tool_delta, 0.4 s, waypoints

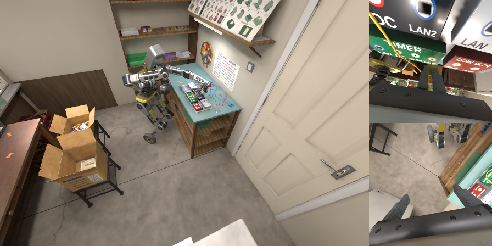R -144 772 1042, 0 100 0, 40 0 92, 110. L 142 1001 1320, -66 70 -27, 37 0 -93, 10. Base. Camera 1882, 2 73 68, 100 -2 0

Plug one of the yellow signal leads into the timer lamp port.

R500500500 L508500507500499500490 B500500500
